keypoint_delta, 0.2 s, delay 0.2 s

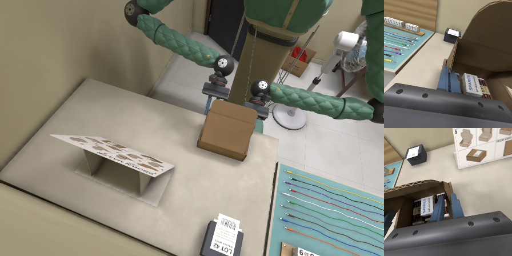R 113 702 525, -26 60 -76, -94 2 34, 17. L 291 735 456, -28 33 -90, -96 -2 28, 2. Base. Camera 1641, 4 84 53, 100 -5 0

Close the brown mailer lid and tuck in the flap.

R496446535540518509504512504 L500500500505500500496500502 B500500500
